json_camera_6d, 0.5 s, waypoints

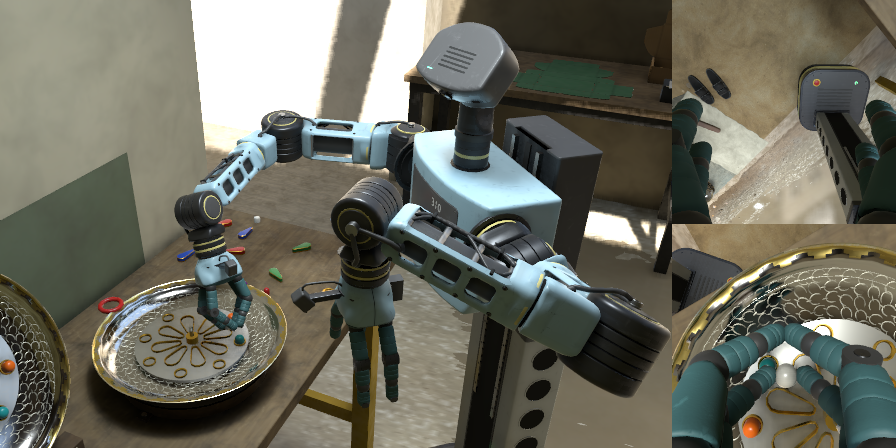R -198 185 1240, 26 95 15, -82 30 -50, 0, tips 19 -6 130, 19 7 131, -19 17 131, -19 -13 131. L 34 178 859, -1 86 50, -27 -49 83, 112, tips 19 66 131, 19 -66 131, -19 -66 131, -19 66 131. Base. Camera 919, 1 -87 -50
{"right": {"position": [-0.198, 0.185, 1.240], "rotation": [0.519, -0.002, -0.855, -0.816, 0.298, -0.496], "gripper": 0.000, "thumb": [0.019, -0.006, 0.130], "index": [0.019, 0.007, 0.131], "middle": [-0.019, 0.017, 0.131], "ring": [-0.019, -0.013, 0.131]}, "left": {"position": [0.034, 0.178, 0.859], "rotation": [-0.963, 0.129, -0.236, -0.269, -0.485, 0.832], "gripper": 0.112, "thumb": [0.019, 0.066, 0.131], "index": [0.019, -0.066, 0.131], "middle": [-0.019, -0.066, 0.131], "ring": [-0.019, 0.066, 0.131]}, "base": [0.000, 0.000, 0.000]}

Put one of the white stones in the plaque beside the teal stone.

{"right": {"position": [-0.215, 0.243, 1.211], "rotation": [0.520, -0.004, -0.854, -0.819, 0.281, -0.500], "gripper": 0.000, "thumb": [0.019, -0.004, 0.129], "index": [0.019, 0.002, 0.129], "middle": [-0.019, 0.012, 0.129], "ring": [-0.019, -0.009, 0.130]}, "left": {"position": [0.034, 0.178, 0.859], "rotation": [-0.963, 0.129, -0.237, -0.269, -0.486, 0.831], "gripper": 0.112, "thumb": [0.019, 0.066, 0.131], "index": [0.019, -0.066, 0.131], "middle": [-0.019, -0.066, 0.131], "ring": [-0.019, 0.066, 0.131]}, "base": [0.000, 0.000, 0.000]}
